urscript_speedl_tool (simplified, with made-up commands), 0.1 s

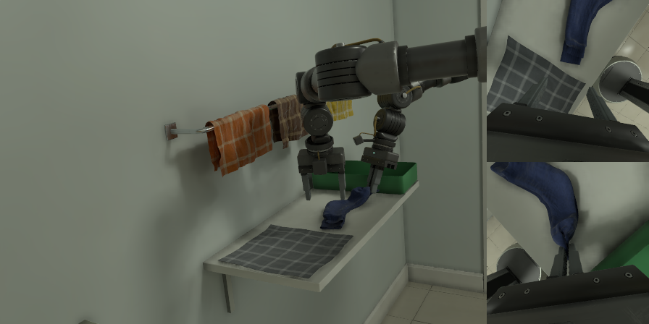R 334 482 1483, -36 92 -17, -42 0 91, 6. L 162 405 1243, 5 99 17, 96 0 -27, 76. Base. Camera 1339, -3 23 97, 99 12 0

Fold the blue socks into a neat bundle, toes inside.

right: speedl(in_tool([0.067, -0.006, -0.052, -0.04, -0.18, -0.19]), a=5)
right: rq_move(245)
left: speedl(in_tool([0.000, 0.000, 0.000, 0.00, 0.00, 0.00]), a=5)
left: rq_move(78)
set_base([0.000, 0.000, 0.00])
